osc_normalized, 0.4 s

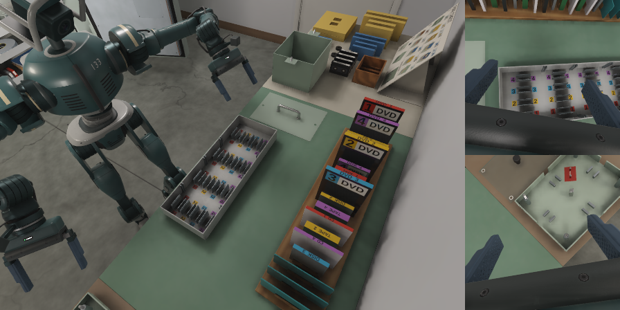R 624 -326 263, 61 -21 -77, -32 -95 0, 110. L 484 380 294, 70 0 -71, -1 -100 0, 110. Base. Camera 1042 -99 892, -49 36 -79, 66 75 -7

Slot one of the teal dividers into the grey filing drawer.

[0.000, 0.000, 0.000, 0.000, 0.000, 0.000, -1.00, 0.000, 0.000, 0.000, 0.000, 0.000, 0.000, -1.00, 0.294, -0.176, 0.339]
